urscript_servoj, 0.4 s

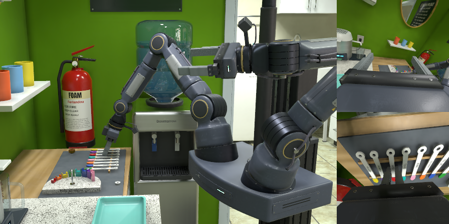R joints 64 30 13 105 -21 12 -17, 363 -560 30, 35 -14 -93, 38 93 0, 11. L joints -13 -31 -13 124 60 43 107, 355 159 500, 69 -72 -7, -67 -68 29, 110. Torso joints 501. Base. Camera 834 985 600, -44 -87 -24, -89 45 0
servoj([1.1248, 0.5172, 0.2201, 1.8259, -0.3724, 0.2168, -0.3020]) # right
rq_move(230) # right
servoj([-0.2311, -0.5459, -0.2320, 2.1675, 1.0474, 0.7446, 1.8737]) # left
rq_move(0) # left
set_torso([0.501])
set_base([0.000, 0.000, 0.0000])

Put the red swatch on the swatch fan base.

servoj([0.9878, 0.3989, 0.1722, 1.8476, -0.3656, 0.3102, -0.1908]) # right
rq_move(254) # right
set_base([0.000, 0.000, 0.0003])
